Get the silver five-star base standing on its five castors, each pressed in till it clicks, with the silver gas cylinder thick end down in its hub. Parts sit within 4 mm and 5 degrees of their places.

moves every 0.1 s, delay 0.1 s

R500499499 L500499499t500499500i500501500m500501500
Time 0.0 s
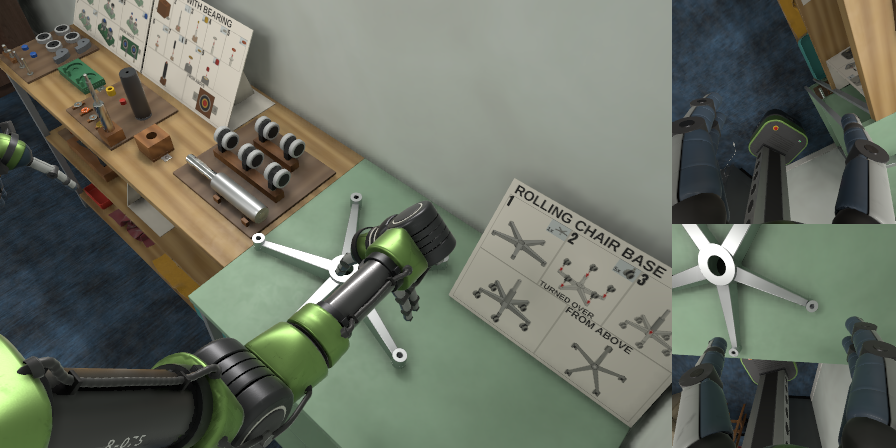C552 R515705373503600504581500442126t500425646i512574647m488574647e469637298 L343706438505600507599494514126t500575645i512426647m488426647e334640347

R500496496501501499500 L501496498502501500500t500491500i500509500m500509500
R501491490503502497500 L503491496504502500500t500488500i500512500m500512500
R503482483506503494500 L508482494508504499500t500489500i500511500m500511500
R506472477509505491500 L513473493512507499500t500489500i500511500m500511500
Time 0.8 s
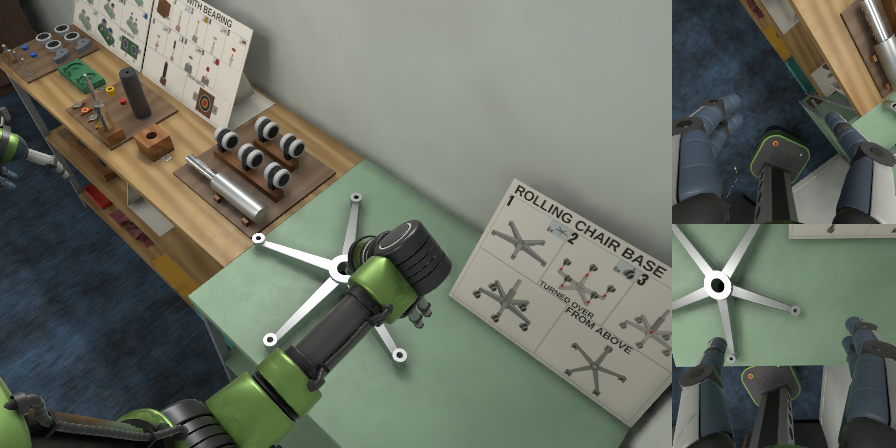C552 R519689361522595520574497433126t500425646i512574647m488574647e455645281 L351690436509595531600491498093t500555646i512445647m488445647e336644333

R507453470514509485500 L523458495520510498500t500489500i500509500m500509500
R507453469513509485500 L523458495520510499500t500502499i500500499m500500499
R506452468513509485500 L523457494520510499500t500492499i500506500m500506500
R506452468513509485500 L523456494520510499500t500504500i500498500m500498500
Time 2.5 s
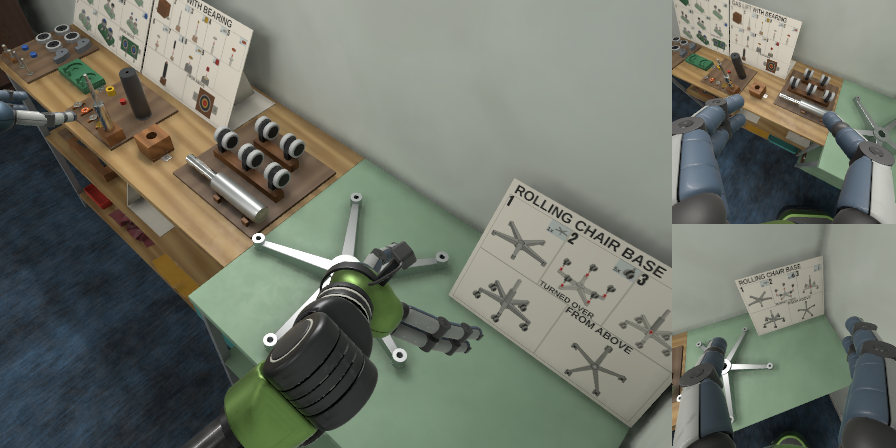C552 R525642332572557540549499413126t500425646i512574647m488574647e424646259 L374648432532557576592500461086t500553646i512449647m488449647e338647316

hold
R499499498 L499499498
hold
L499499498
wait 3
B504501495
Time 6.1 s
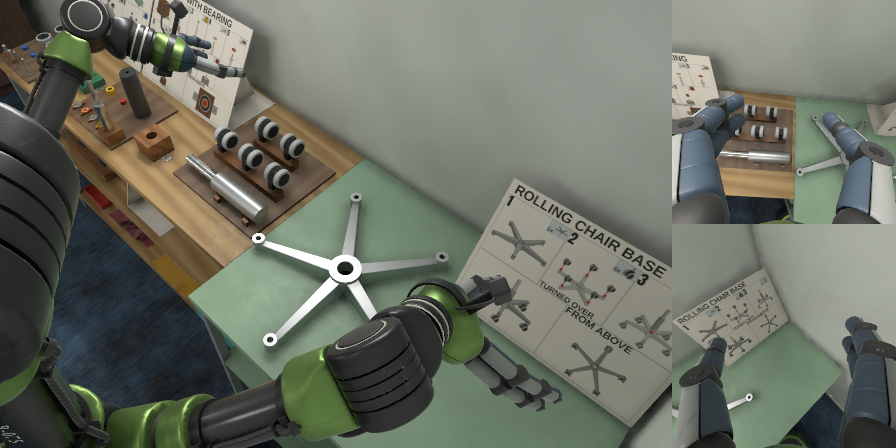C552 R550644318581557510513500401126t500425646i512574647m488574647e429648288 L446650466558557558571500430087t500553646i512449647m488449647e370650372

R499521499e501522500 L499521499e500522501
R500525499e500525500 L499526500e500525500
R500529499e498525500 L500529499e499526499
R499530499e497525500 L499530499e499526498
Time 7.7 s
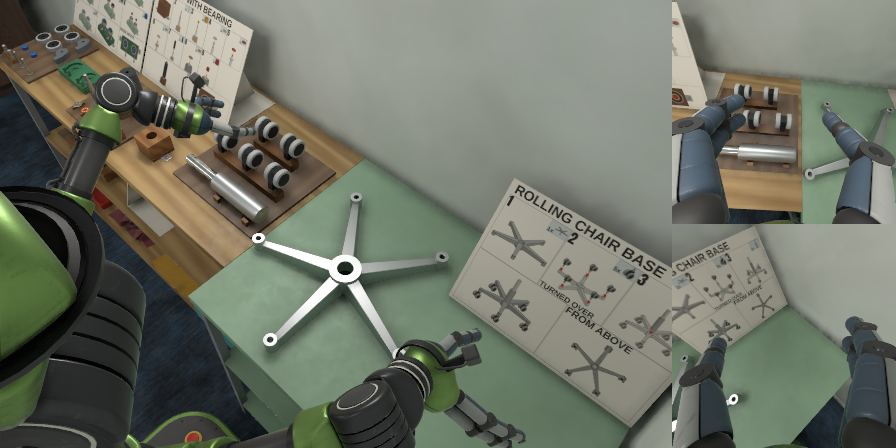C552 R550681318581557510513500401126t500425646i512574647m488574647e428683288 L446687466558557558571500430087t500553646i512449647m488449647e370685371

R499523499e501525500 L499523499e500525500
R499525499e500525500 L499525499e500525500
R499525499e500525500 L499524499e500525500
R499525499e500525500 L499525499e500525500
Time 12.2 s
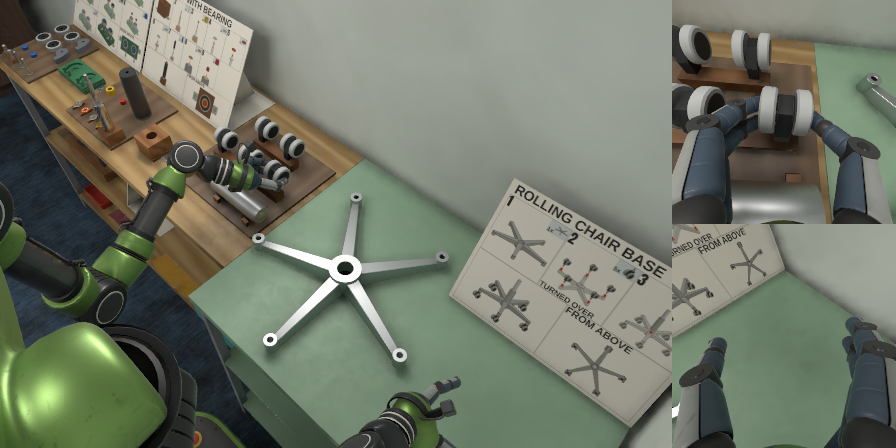C552 R550723318581557510513500401126t500425646i512574647m488574647e429727288 L462737478557559557570500429043t500530645i512470647m488470647e378727386

L502473467500503500500
L504486449500504499500
L505494439501505499500
L505498436501505499500
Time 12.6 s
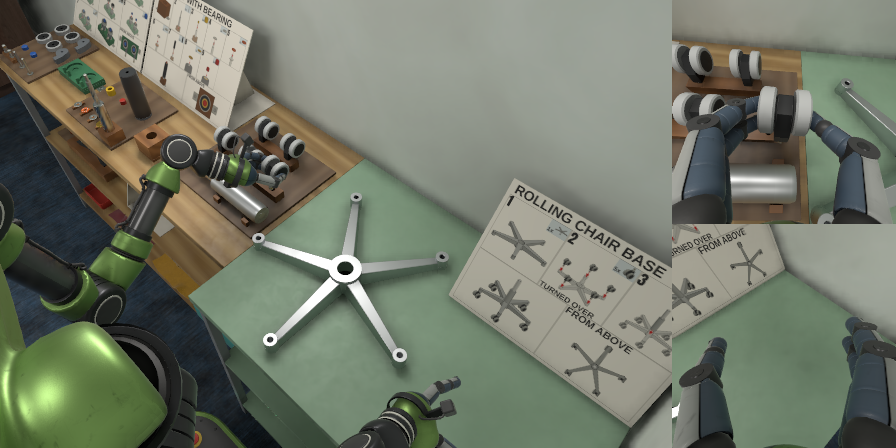C552 R550723318581557510513500401126t500425646i512574647m488574647e429727288 L463728466559559555568500427043t500530645i512470647m488470647e375728378

L506499436501505499500
L506500437500505498500
L505500437500506498500
L505500437500506498500
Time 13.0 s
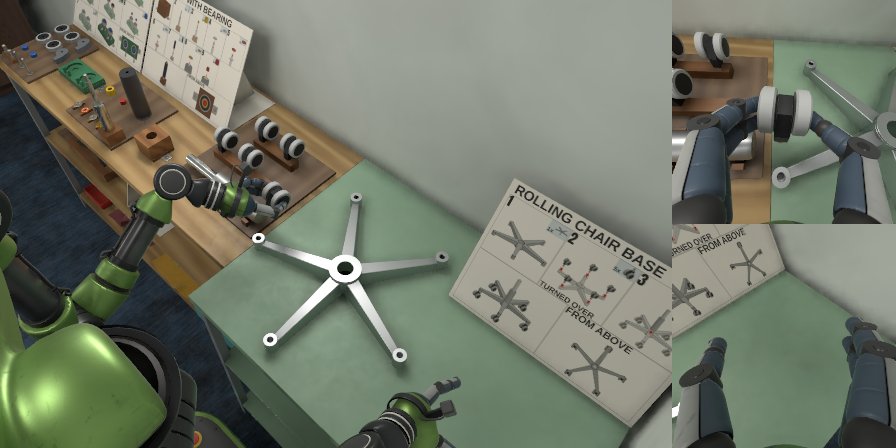C552 R550723318581557510513500401126t500425646i512574647m488574647e429727288 L465728443563558552564500423043t500530645i512470647m488470647e366729365

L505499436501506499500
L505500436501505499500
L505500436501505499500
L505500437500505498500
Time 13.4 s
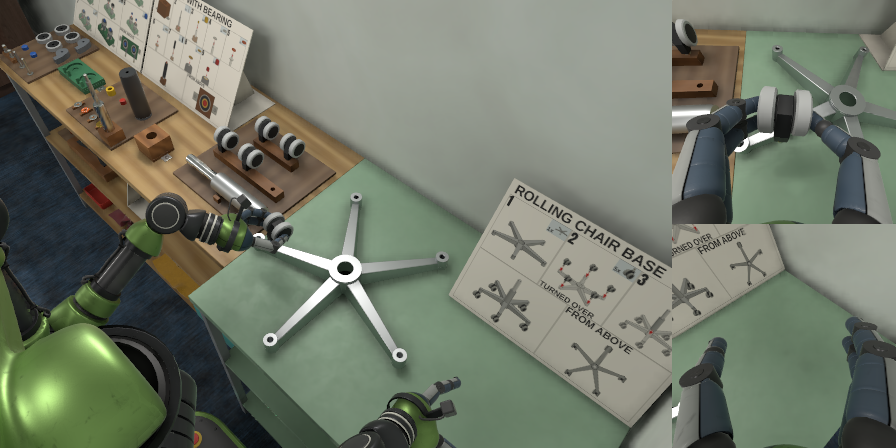C552 R550723318581557510513500401126t500425646i512574647m488574647e429727288 L466728420567557548559500419043t500530645i512470647m488470647e355728357

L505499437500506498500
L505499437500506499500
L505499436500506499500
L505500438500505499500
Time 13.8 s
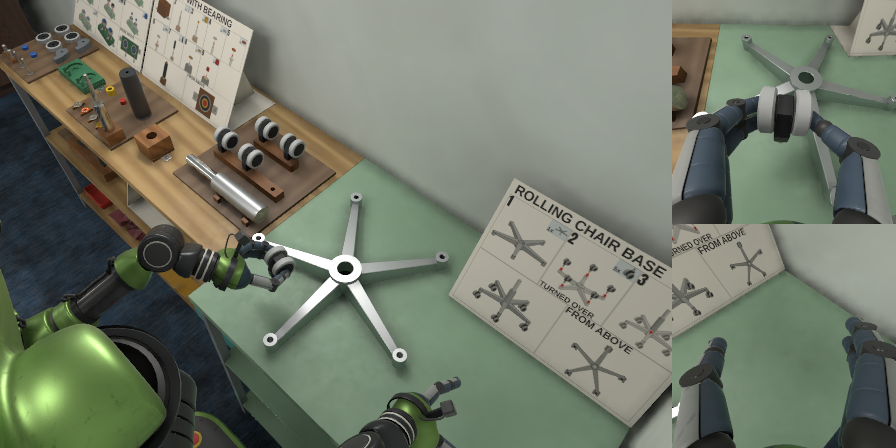C552 R550723318581557510513500401126t500425646i512574647m488574647e429727288 L468728398570556544553500415043t500530645i512470647m488470647e343725358

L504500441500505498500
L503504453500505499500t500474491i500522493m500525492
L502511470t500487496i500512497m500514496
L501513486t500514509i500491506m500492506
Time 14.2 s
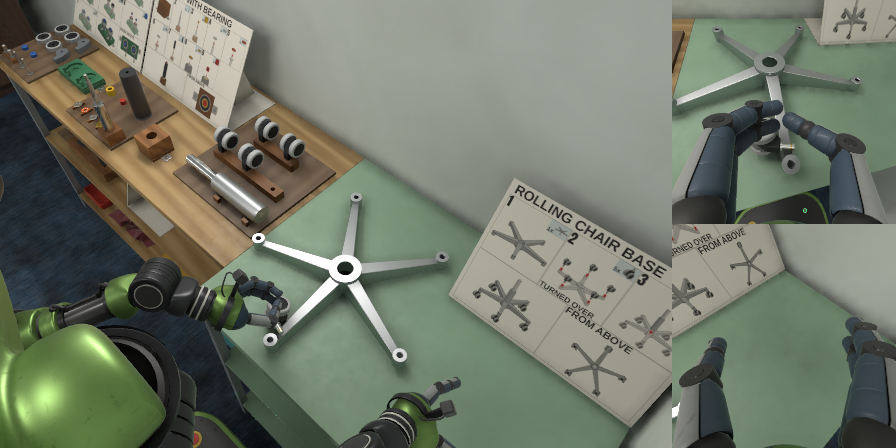C552 R550723318581557510513500401126t500425646i512574647m488574647e429727288 L469729378573554541549499413000t500504636i512493640m488493640e338724364

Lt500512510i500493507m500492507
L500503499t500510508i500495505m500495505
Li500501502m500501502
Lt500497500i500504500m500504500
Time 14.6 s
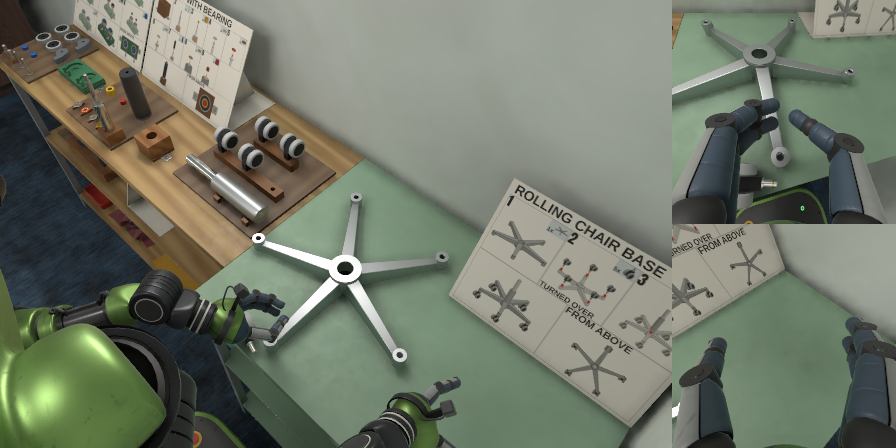C552 R550723318581557510513500401126t500425646i512574647m488574647e429727288 L470732376574555540548499412011t500515645i512487646m488487646e337724365

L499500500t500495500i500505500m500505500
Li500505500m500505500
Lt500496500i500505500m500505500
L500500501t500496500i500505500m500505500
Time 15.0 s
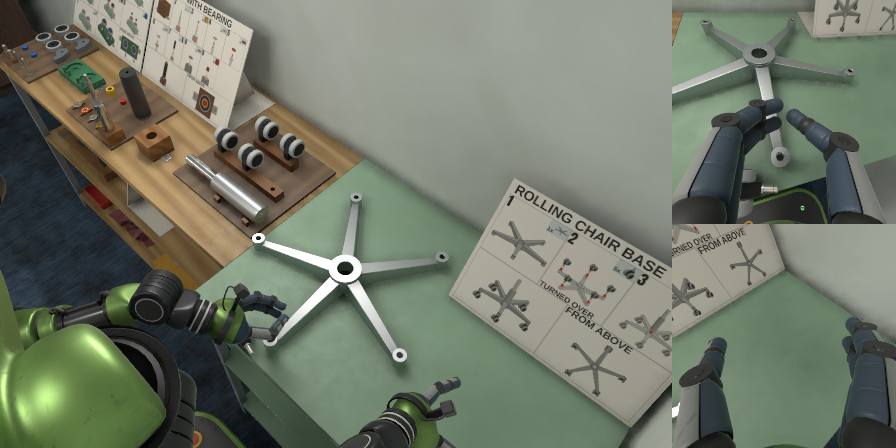C552 R550723318581557510513500401126t500425646i512574647m488574647e429727288 L470732376574555540548499412001t500510645i512492647m488492647e337724365

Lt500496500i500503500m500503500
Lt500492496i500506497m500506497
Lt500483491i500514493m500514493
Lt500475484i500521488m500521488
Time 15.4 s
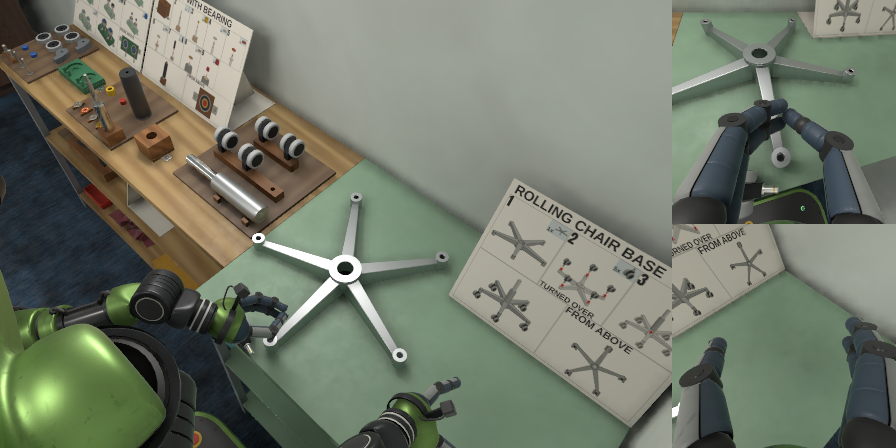C552 R550723318581557510513500401126t500425646i512574647m488574647e429727288 L470732377574555540548499412000t500505644i512496646m488496646e337724365

Lt500482490i500515492m500515492
L499499499501500499500t500488494i500511495m500511495
L500498499504502499500t500502499i500497499m500497499
L500497498507505499500t500526504i500478503m500478503
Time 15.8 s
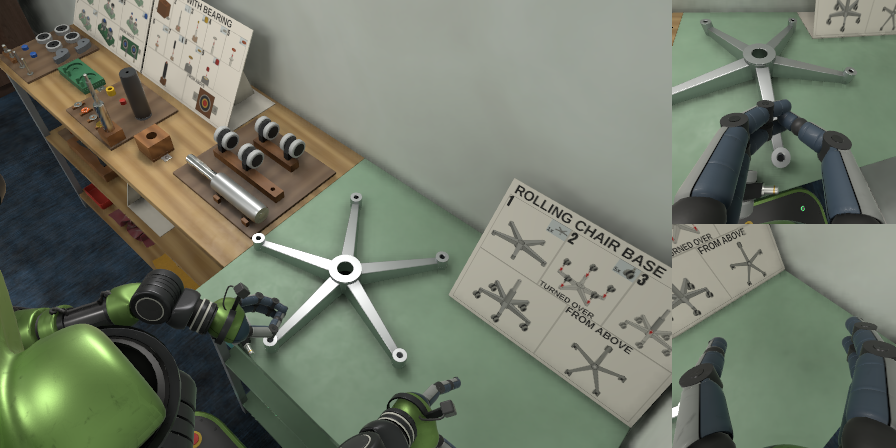C552 R550723318581557510513500401126t500425646i512574647m488574647e429727288 L470732377574554540548500412000t500502643i512499645m488499645e337724365

L501494497512509499500t500539503i500463502m500463502
L502492496515512498500i500460502m500467503
L502490496518513498500t500525500i500473500m500473500
L502490497519514497500t500512499i500486499m500485499
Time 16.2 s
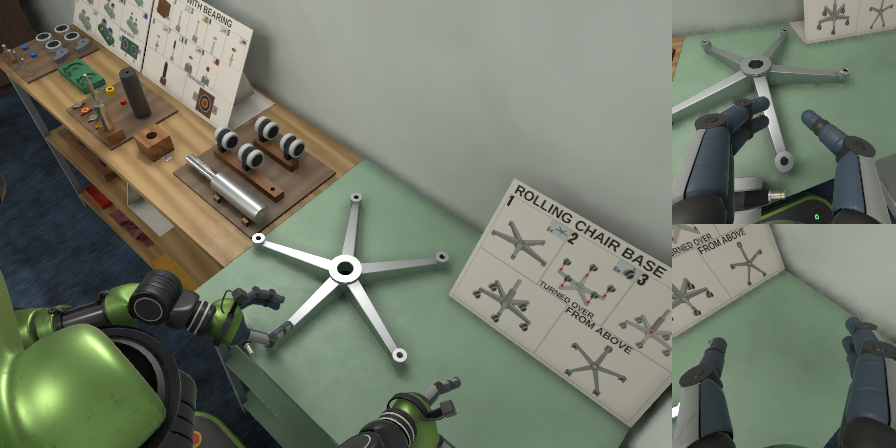C552 R550723318581557510513500401126t500425646i512574647m488574647e429727288 L471730376579547539538512408055t500537646i512464648m488467648e336724364

L502490498519514497500
L502490499519514497500t500502500i500498499m500497499
L501490499519514497500
L501489500519514497500
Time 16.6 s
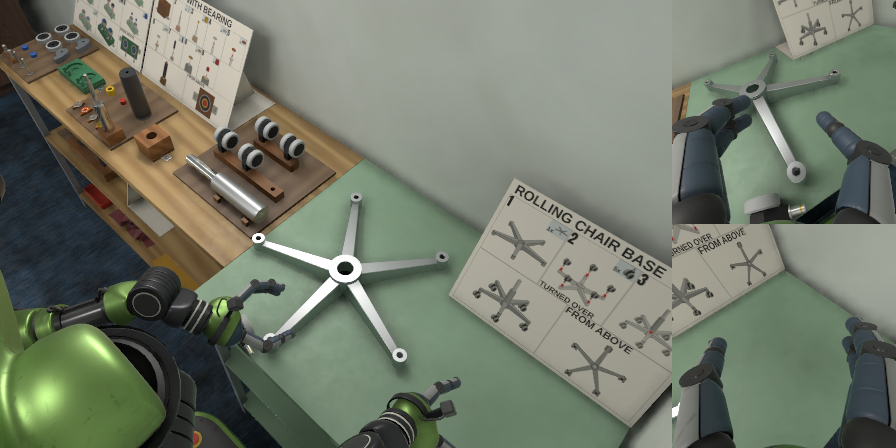C552 R550723318581557510513500401126t500425646i512574647m488574647e429727288 L472726375587535534523533408072t500545645i512456647m488456647e336724363

L501490500519514497500
L501490500519514497500
L500491500519514497500
L500491501518514497500
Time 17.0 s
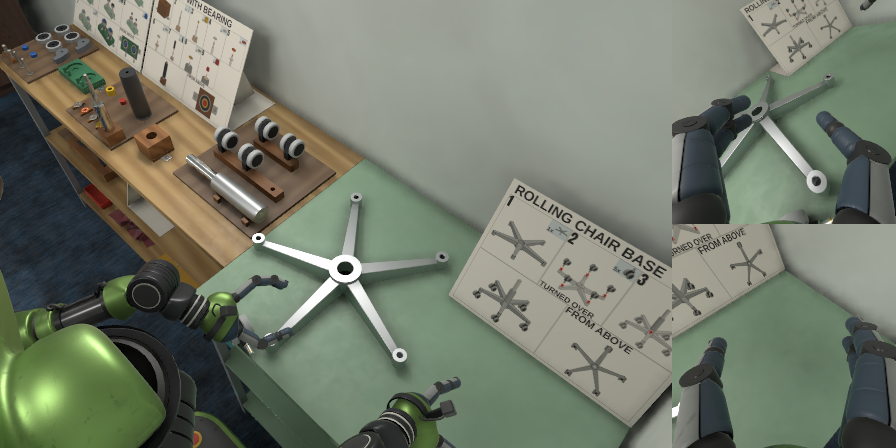C552 R550723318581557510513500401126t500425646i512574647m488574647e429727288 L472722375594524525509553416072t500545646i512456646m488457647e337724361

L500491501518514497500
L499491501519514497500
L499492501519515497500
L499492501519515497500
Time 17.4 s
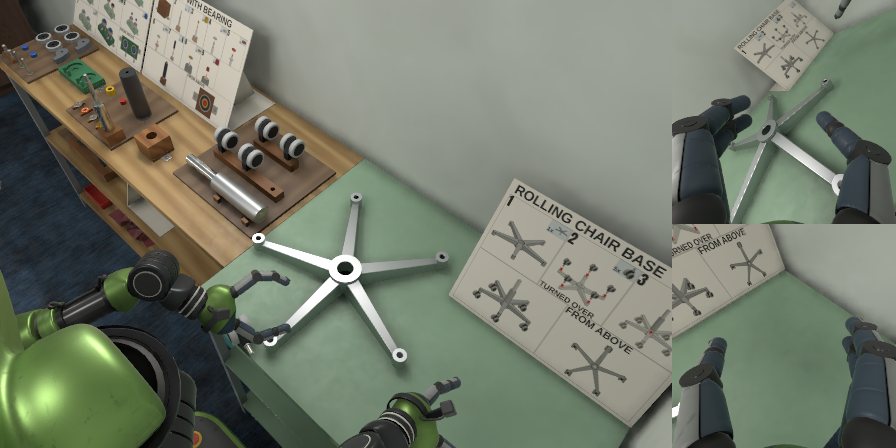C552 R550723318581557510513500401126t500425646i512574647m488574647e429727288 L472719375598515513498571430072t500545646i512456646m488457647e339724358

L499492501518514496500
L498492501518514496500
L497493501518514497500
L497494501519514497500
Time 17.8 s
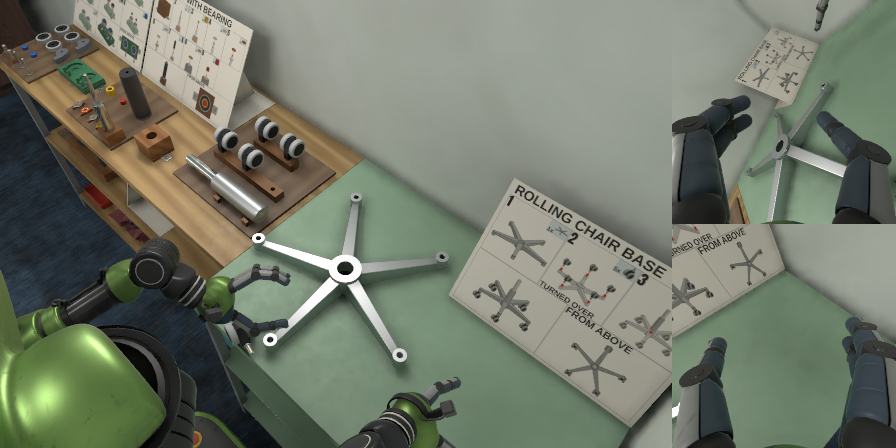C552 R550723318581557510513500401126t500425646i512574647m488574647e429727288 L472716375600509497491585449072t500545646i512456646m488457647e343725357

L497495501519514497500
L496495502519515496500
L495496502518515497500
L495496502518515497500
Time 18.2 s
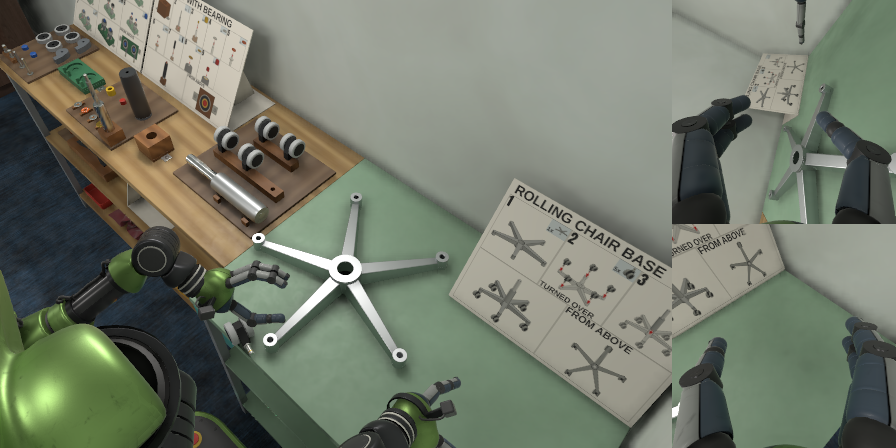C552 R550723318581557510513500401126t500425646i512574647m488574647e429727288 L471714375598507481488595472072t500545646i512456646m488457647e347726356

L495497502518514497500
L494498502519514497500
L493499502519514497500
L493500502518515497500
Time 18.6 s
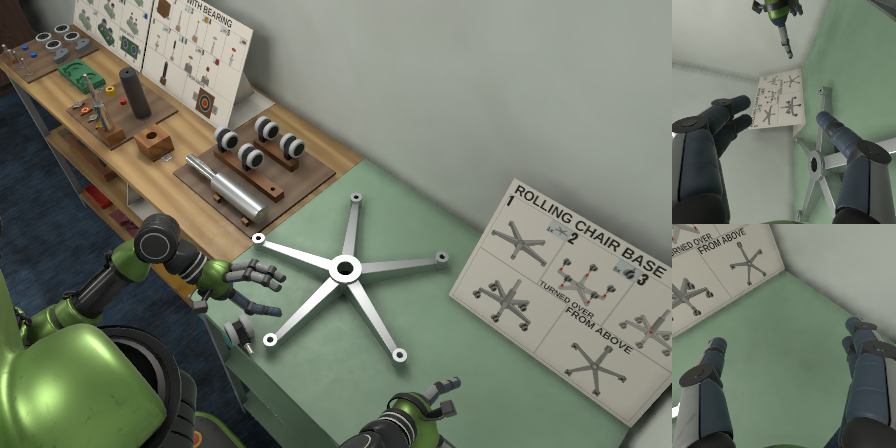C552 R550723318581557510513500401126t500425646i512574647m488574647e429727288 L469714376594509466489599496072t500545646i512456646m488457647e351727357

L493501501518515497500
L493502502518515497500
L492502502518515497500
L491503502518515497500
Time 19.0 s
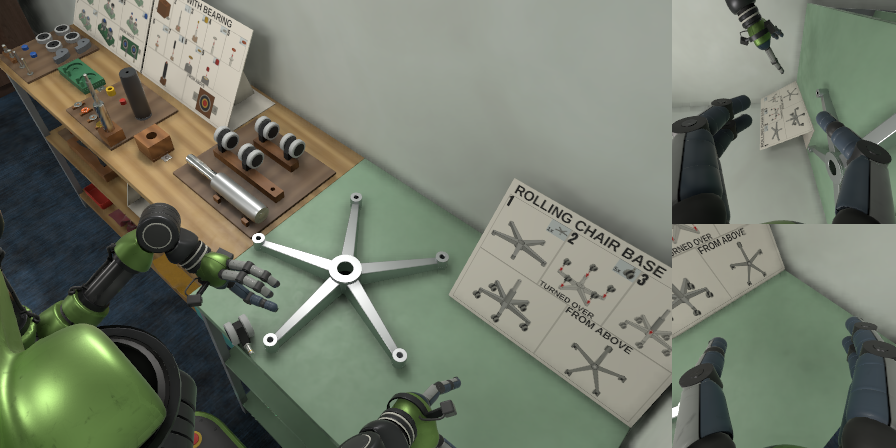C552 R550723318581557510513500401126t500425646i512574647m488574647e429727288 L466714376586515452494598520072t500545646i512456646m488457647e355728358

L491503502518514497500
L491504502519514497500
L491504503519515497500
L490504503518515497500
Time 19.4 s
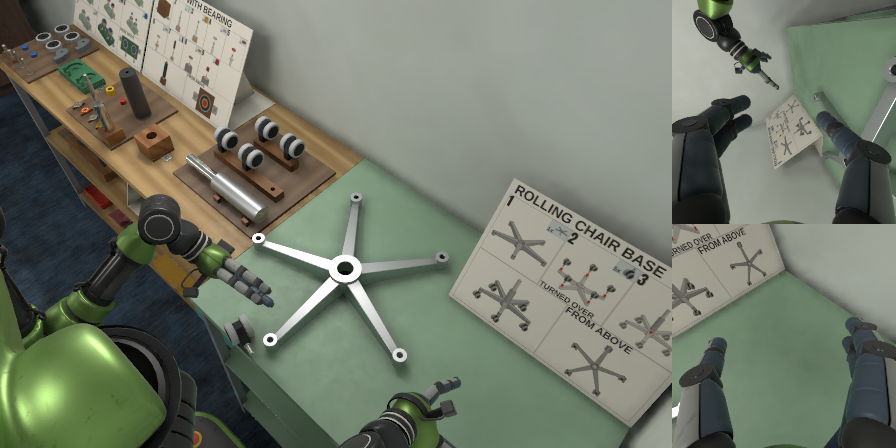C552 R550723318581557510513500401126t500425646i512574647m488574647e429727288 L463716377577524441504591542072t500545646i512456646m488457647e358728359

L490505503518515497500
L490505503518515497500
L490505502518515497500
L490505503518515498500
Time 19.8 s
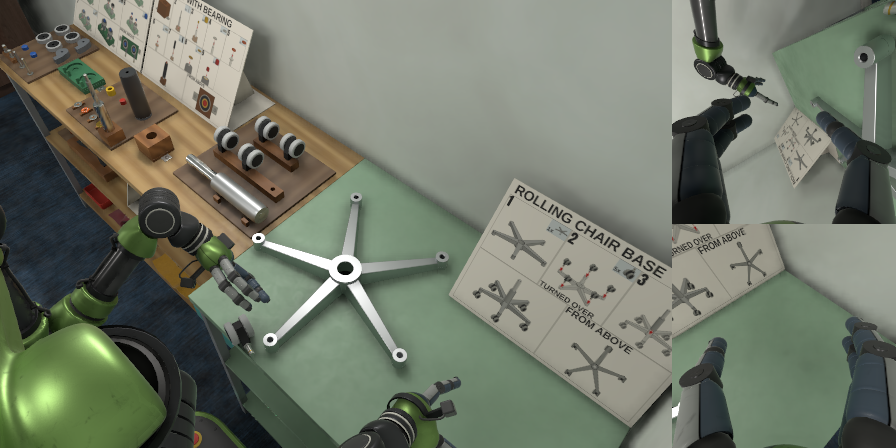C552 R550723318581557510513500401126t500425646i512574647m488574647e429727288 L460718378567535434517579559072t500545646i512456646m488457647e360729361

L490506503518515498500
L490506503518515498500
L490506503518515497500
L490506503518515497500
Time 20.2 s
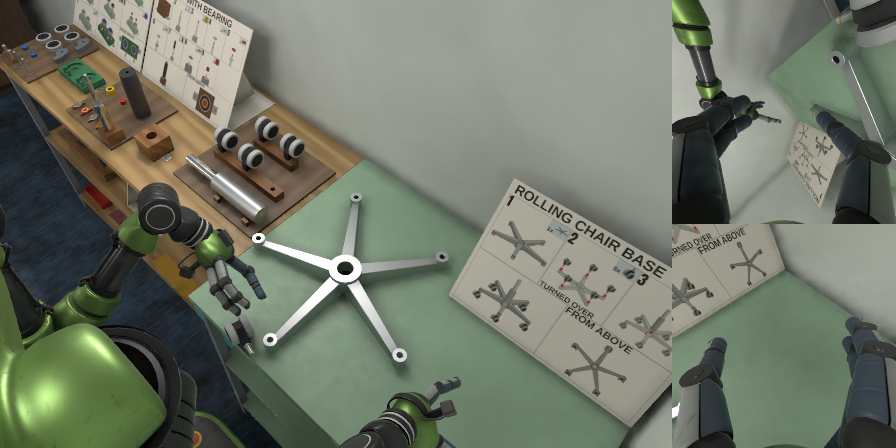C552 R550723318581557510513500401126t500425646i512574647m488574647e429727288 L456721379555548432532564570072t500545646i512456646m488457647e361729362

L490506503518515498500
L490506503518515498500
L490505503518516498500
L490505503518516498500
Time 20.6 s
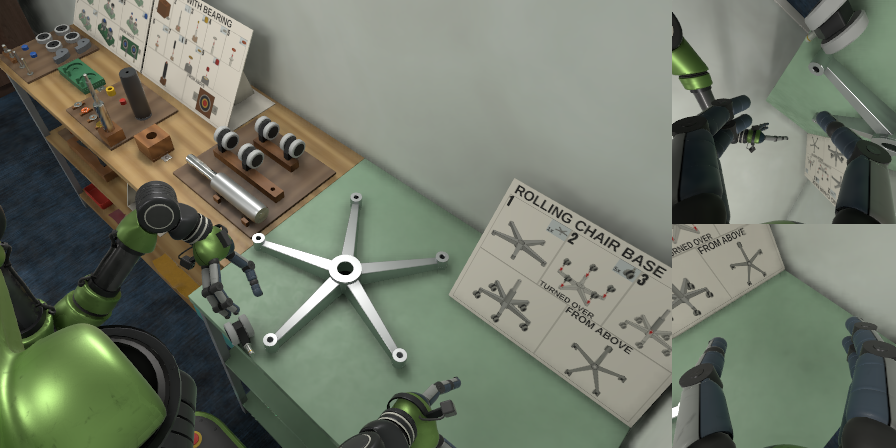C552 R550723318581557510513500401126t500425646i512574647m488574647e429727288 L453723381544561435547546575072t500545646i512456646m488457647e361729362

L490506503518516498500
L490506503518515498500
L490507503518515498500
L490507503518515498500
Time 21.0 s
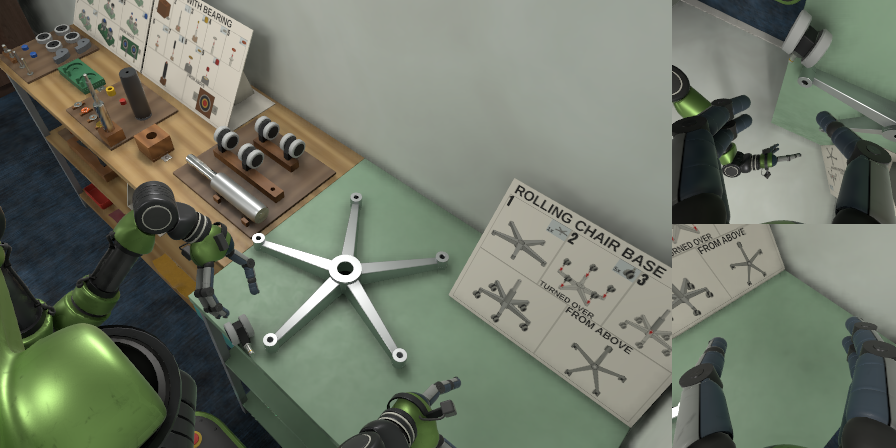C552 R550723318581557510513500401126t500425646i512574647m488574647e429727288 L449726382534574442563528573072t500545646i512456646m488457647e360729361

L490508503518516498500
L490509503518516498500
L491511502518516498500
L492513502517515498500
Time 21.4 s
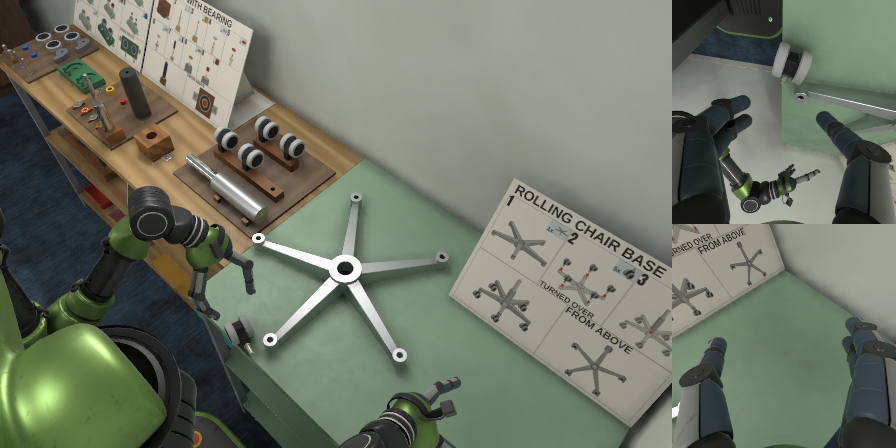C552 R550723318581557510513500401126t500425646i512574647m488574647e429727288 L445729384526585454577511563072t500545646i512456646m488457647e357728360

L495518500513511498500
L497521498508507499500
L499516497
hold
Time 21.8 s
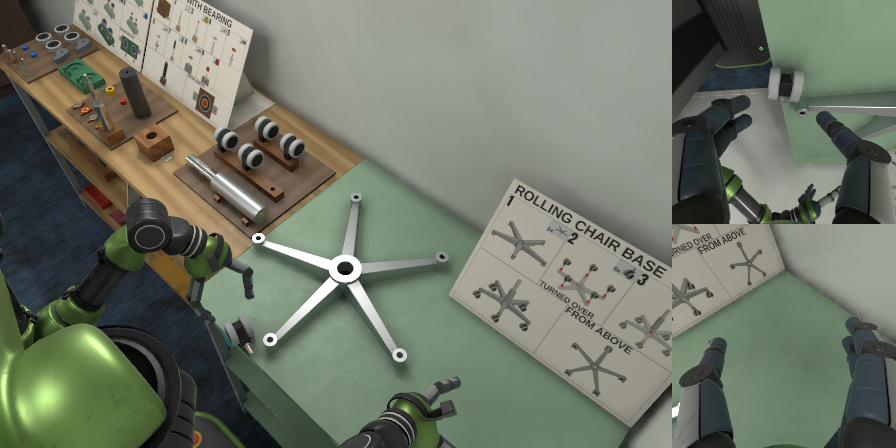C552 R550723318581557510513500401126t500425646i512574647m488574647e429727288 L444736384522591464585501553072t500545646i512456646m488457647e351727357

L500502499
hold
hold
L501506498500501500500
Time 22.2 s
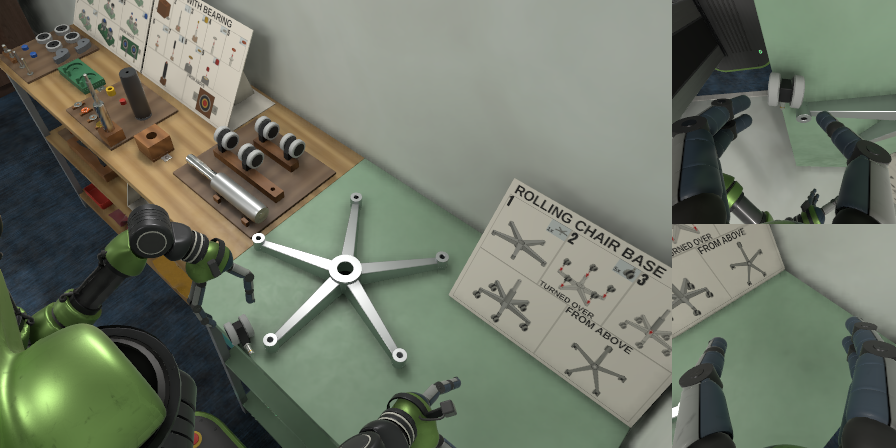C552 R550723318581557510513500401126t500425646i512574647m488574647e429727288 L444737384522591464585500553072t500545646i512456646m488457647e351727357

L503512497
L505522494500502499500
L505527493500502499500
L504527494
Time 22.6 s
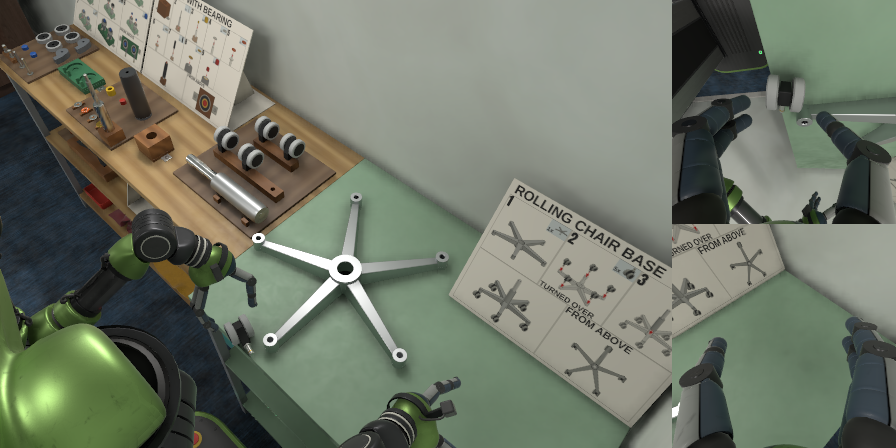C552 R550723318581557510513500401126t500425646i512574647m488574647e429727288 L445742383522591464586500551072t500545646i512456646m488457647e348727356

L503521495
L501513497
hold
hold
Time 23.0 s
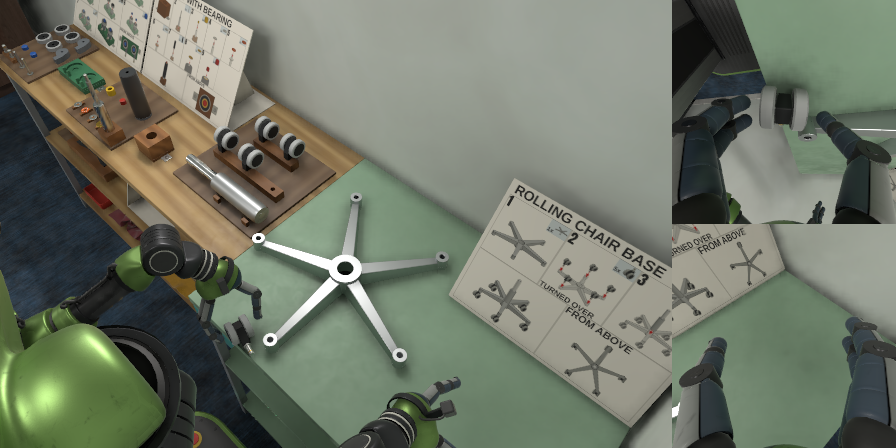C552 R550723318581557510513500401126t500425646i512574647m488574647e429727288 L446749381521591464586500551072t500545646i512456646m488457647e346726356

hold
L500503499t500496500i500504500m500504500
L500506499t500495500i500505500m500505500
L500506498i500505500m500505500
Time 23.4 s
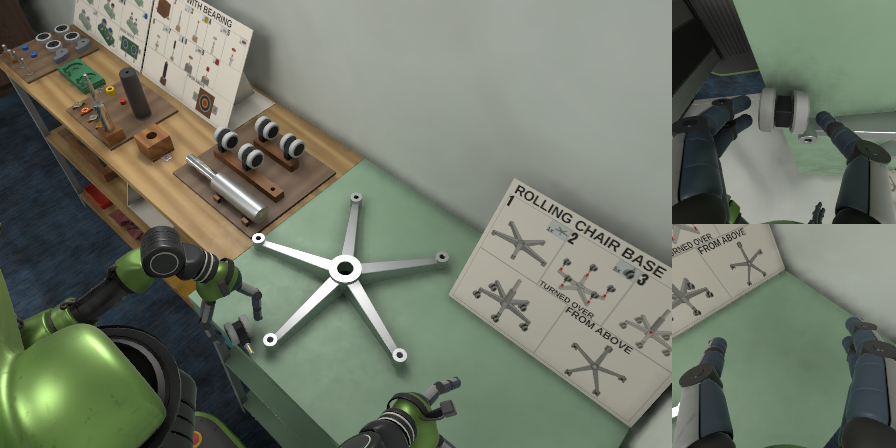C552 R550723318581557510513500401126t500425646i512574647m488574647e429727288 L447750381522591464586500551067t500543646i512458646m488459646e346726355

L500503499t500495500i500505500m500505500
Lt500495500i500505500m500505500
Lt500495500i500505500m500505500
Lt500495500i500505500m500505500
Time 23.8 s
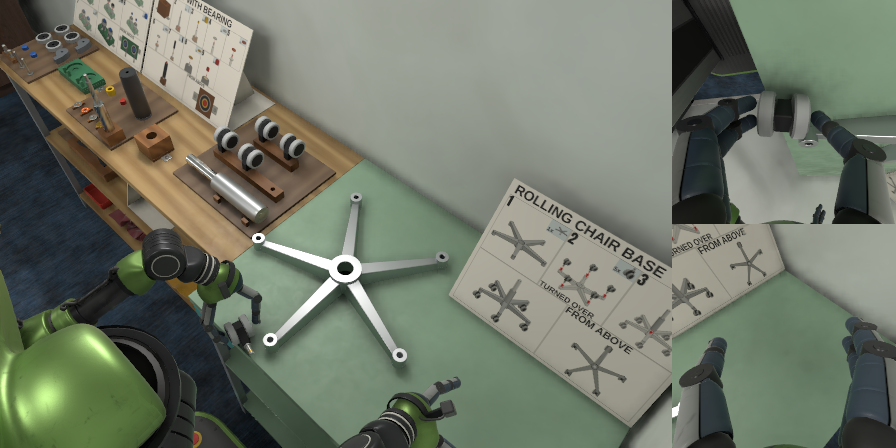C552 R550723318581557510513500401126t500425646i512574647m488574647e429727288 L447751381522591464586500551056t500537646i512464646m488464647e345726355

Lt500495500i500505500m500505500
Lt500495500i500505500m500505500
Lt500495500i500505500m500505500
Lt500494500i500505500m500505500
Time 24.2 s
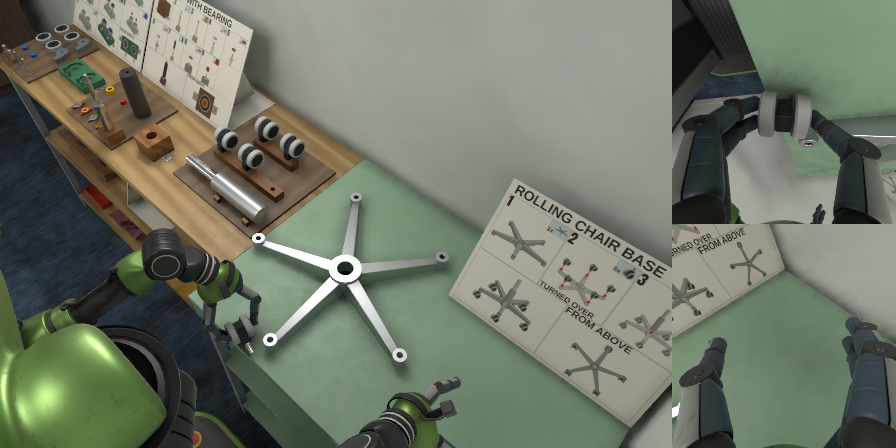C552 R550723318581557510513500401126t500425646i512574647m488574647e429727288 L447751381522591464586500551046t500532646i512469647m488469647e345726355

Lt500495499i500503500m500503500
Lt500484495i500511497m500511497
L499498500t500475491i500519495m500519495
L498490501t500472489i500522493m500523493
L497479502t500473490i500523493m500524493
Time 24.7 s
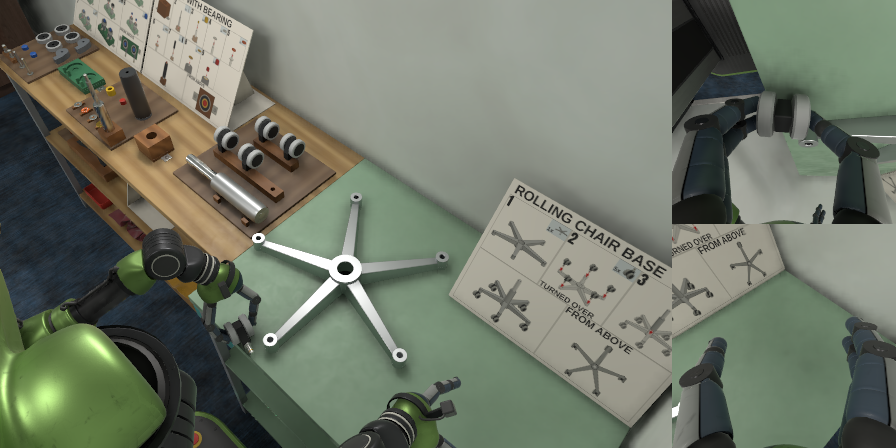C552 R550723318581557510513500401126t500425646i512574647m488574647e429727288 L446750381522591464586500551043t500529645i512469646m488469647e346726355

L498465503498499500500i500524493
L500457504496497501500
L506456502491493502500
L511461498486489503500
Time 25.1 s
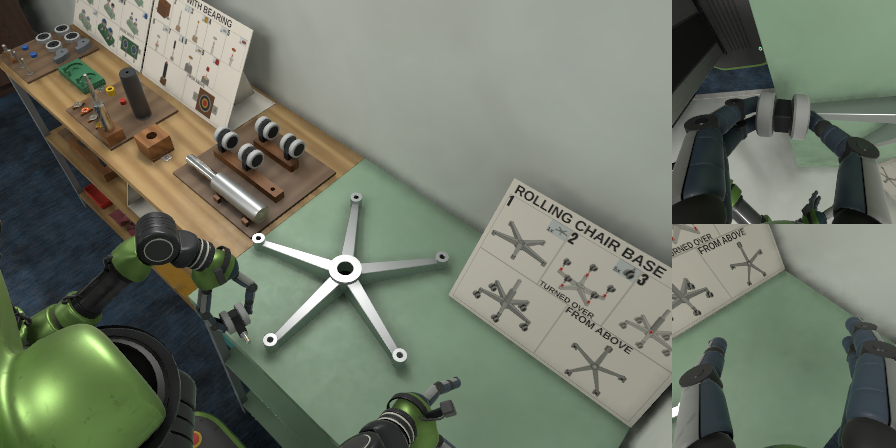C552 R550723318581557510513500401126t500425646i512574647m488574647e429727288 L447737382522589460584503554043t500529645i512469646m488469647e353728358

L514467495482487503500
L516473494481486504500
L516478494481486504500
L516482494481486504500
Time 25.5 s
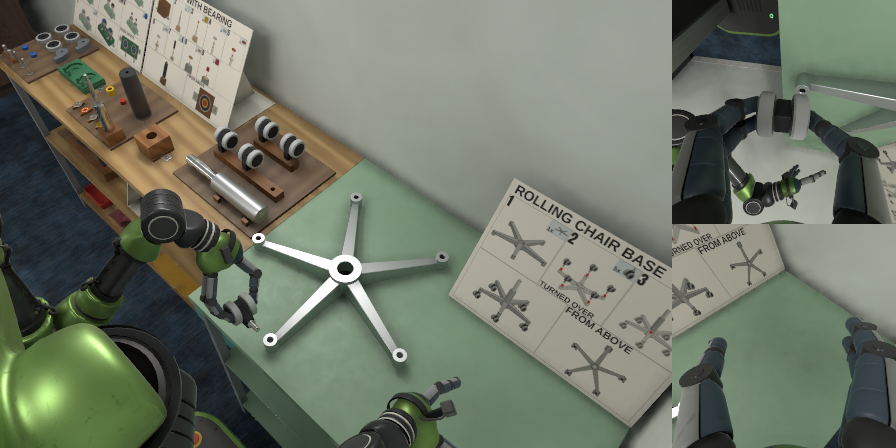C552 R550723318581557510513500401126t500425646i512574647m488574647e429727288 L452727380526580445574520565043t500529645i512469646m488469647e364729364

L516484494481486504500
L517485494482486504500
L517485494482486505500
L517485493482486505500
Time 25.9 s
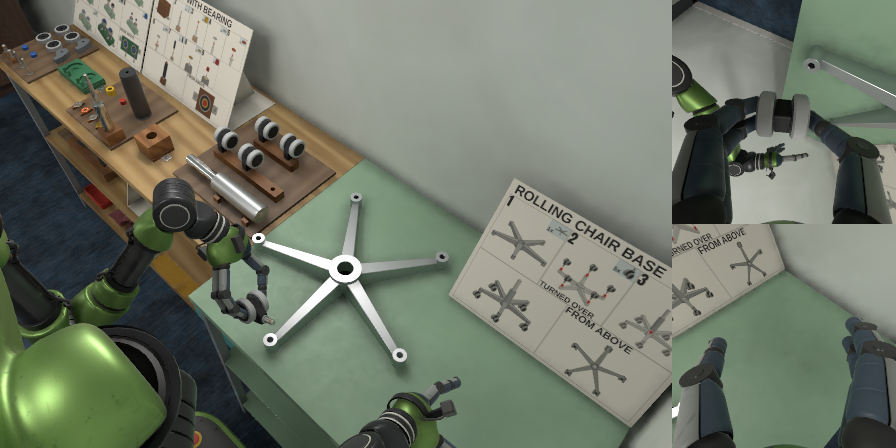C552 R550723318581557510513500401126t500425646i512574647m488574647e429727288 L459721377533567434560539570043t500529645i512469646m488469647e370729368

L517485493481486505500
L516486493481485504500
L516487494482485504500
L516488494482486505500
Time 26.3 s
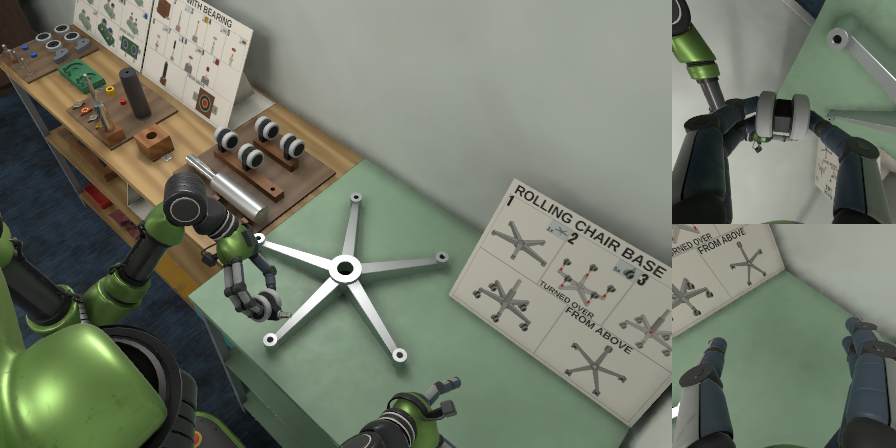C552 R550723318581557510513500401126t500425646i512574647m488574647e429727288 L465716375542553427544559568043t500529645i512469646m488469647e375729370

L517488494482486505500
L517489494481486505500
L517490494481486506500
L517491495481487506500
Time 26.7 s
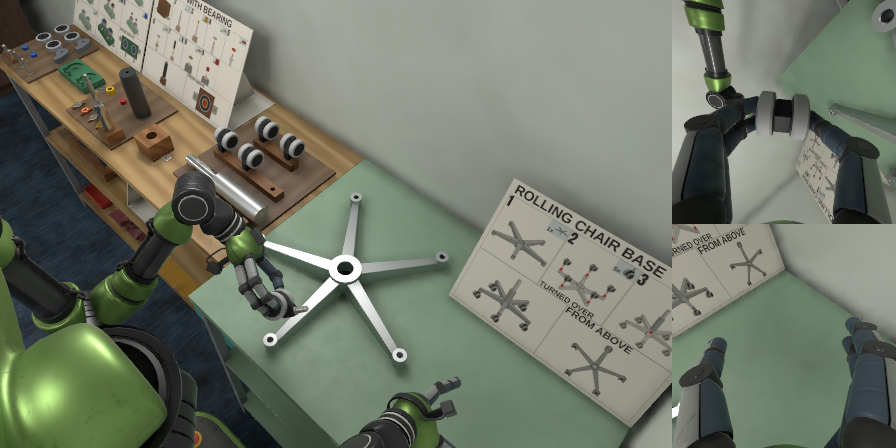C552 R550723318581557510513500401126t500425646i512574647m488574647e429727288 L472712372552539424528576559043t500529645i512469646m488469647e377729372

L517492495482487506500
L517493495482486506500
L517493494482486506500
L517494494481486506500
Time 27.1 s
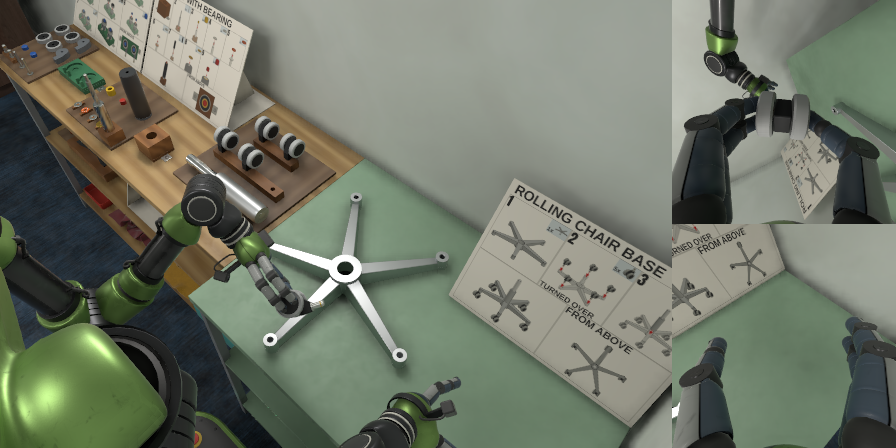C552 R550723318581557510513500401126t500425646i512574647m488574647e429727288 L479709370562527426513589543043t500529645i512469646m488469647e379728372

L517494495481487506500
L517495495482487506500
L516496495482487506500
L516496495482487507500
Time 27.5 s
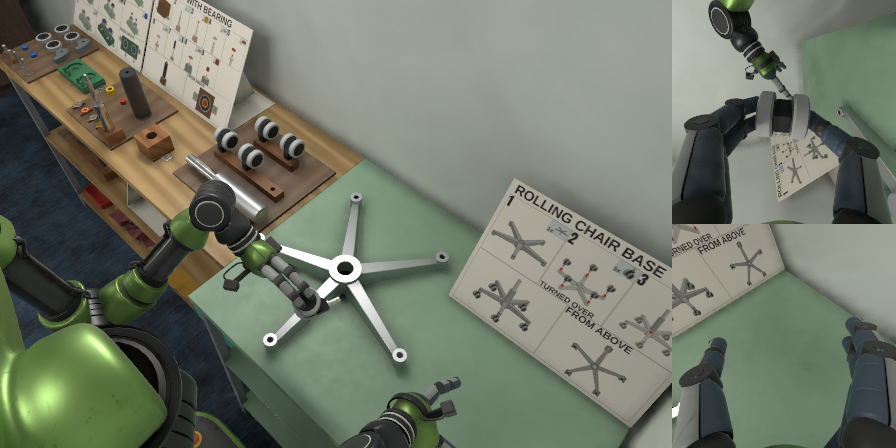C552 R550723318581557510513500401126t500425646i512574647m488574647e429727288 L485707369572516432500597523043t500529645i512469646m488469647e380728372

L516497495481487507500
L517498495481487507500
L517499495481487507500
L517500496482487507500
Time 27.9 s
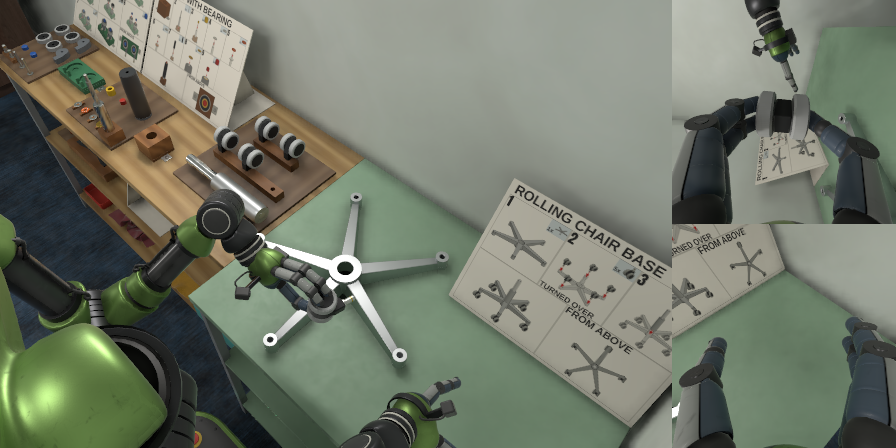C552 R550723318581557510513500401126t500425646i512574647m488574647e429727288 L492706367581509442488599499043t500529645i512469646m488469647e380728372

L516501496482487507500
L516501496481487507500
L516503496481487507500
L516503496481488507500t500475491m500525492
